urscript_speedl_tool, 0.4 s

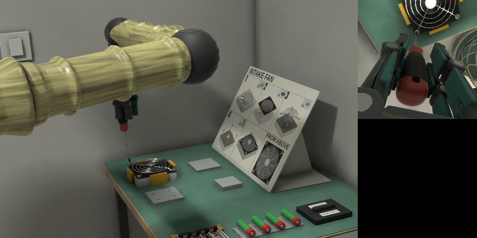R -180 431 1584, -1 100 1, -32 0 -95, 31. Base. Camera 631, -2 28 96, 100 6 0

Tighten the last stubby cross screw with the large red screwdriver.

speedl(in_tool([-0.001, 0.010, 0.001, 0.01, -0.01, 1.91]), a=5)
rq_move(255)
set_base([0.000, 0.000, 0.000])
